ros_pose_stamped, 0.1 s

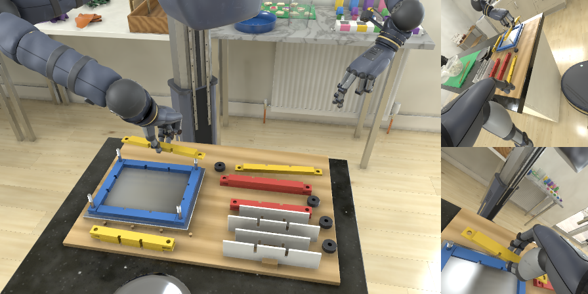R 280 -315 104, -1 3 -100, -56 83 3, 14, tips 15 32 124, 24 61 125, 6 61 125, -10 43 56, -20 38 54. L 440 180 146, 0 0 -100, 5 100 0, 96, tips 15 12 123, 24 -105 124, 6 -106 125, -10 -40 67, -21 -39 60. Base. Camera 930 -574 635, -65 43 -62, 56 83 -2
right_pose: {position: {x: 0.2803, y: -0.3152, z: 0.1041}, orientation: {x: 0.291, y: -0.957, z: -0.017, w: 0.000}}
right_gripper: {position: 0.0141}
right_thumb: {thumb_x: 0.0151, thumb_y: 0.0319, thumb_z: 0.1242}
right_index: {index_x: 0.0243, index_y: 0.0606, index_z: 0.1254}
right_middle: {middle_x: 0.0061, middle_y: 0.0614, middle_z: 0.1250}
right_ring: {ring_x: -0.0102, ring_y: 0.0426, ring_z: 0.0562}
right_little: {little_x: -0.0201, little_y: 0.0377, little_z: 0.0540}
left_pose: {position: {x: 0.4398, y: 0.1800, z: 0.1465}, orientation: {x: -0.027, y: -1.000, z: -0.001, w: 0.001}}
left_gripper: {position: 0.0960}
left_thumb: {thumb_x: 0.0151, thumb_y: 0.0123, thumb_z: 0.1230}
left_index: {index_x: 0.0240, index_y: -0.1055, index_z: 0.1243}
left_middle: {middle_x: 0.0060, middle_y: -0.1062, middle_z: 0.1253}
left_ring: {ring_x: -0.0104, ring_y: -0.0400, ring_z: 0.0666}
left_little: {little_x: -0.0212, little_y: -0.0386, little_z: 0.0601}
base: {forward: 0.0000, left: 0.0000, turn_left: 0.000}

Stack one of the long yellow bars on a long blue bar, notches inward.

right_pose: {position: {x: 0.2715, y: -0.3288, z: 0.0984}, orientation: {x: 0.366, y: -0.930, z: -0.013, w: 0.005}}
right_gripper: {position: 0.0000}
right_thumb: {thumb_x: 0.0183, thumb_y: 0.0596, thumb_z: 0.1129}
right_index: {index_x: 0.0216, index_y: 0.0463, index_z: 0.1199}
right_middle: {middle_x: 0.0054, middle_y: 0.0486, middle_z: 0.1191}
right_ring: {ring_x: -0.0104, ring_y: 0.0429, ring_z: 0.0556}
right_little: {little_x: -0.0192, little_y: 0.0377, little_z: 0.0543}
left_pose: {position: {x: 0.4397, y: 0.1804, z: 0.1465}, orientation: {x: -0.027, y: -1.000, z: -0.001, w: 0.001}}
left_thumb: {thumb_x: 0.0151, thumb_y: 0.0120, thumb_z: 0.1231}
left_index: {index_x: 0.0236, index_y: -0.1056, index_z: 0.1243}
left_middle: {middle_x: 0.0055, middle_y: -0.1062, middle_z: 0.1253}
left_ring: {ring_x: -0.0104, ring_y: -0.0400, ring_z: 0.0668}
left_little: {little_x: -0.0208, little_y: -0.0386, little_z: 0.0599}
